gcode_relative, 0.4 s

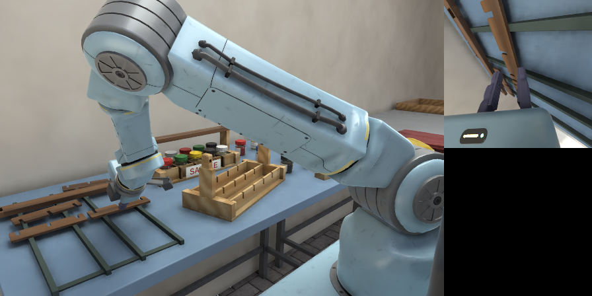R 606 189 47, 65 -4 -76, -76 3 -65, 27. Base. Camera -94 486 383, 72 -64 -26, -67 -75 0

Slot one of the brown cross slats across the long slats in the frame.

G91 G1 X15.7 Y0.5 Z-21.9 A0.9 B0.5 C0.9 S27.0
